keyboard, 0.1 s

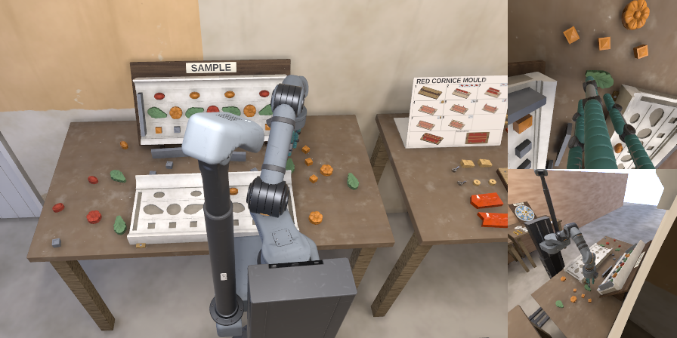R 160 1220 1143, 0 100 -2, 87 0 -48, 41. Base. Camera 1314, 1 76 64, 100 -2 0

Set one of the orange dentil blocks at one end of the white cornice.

> d18 f2 w15
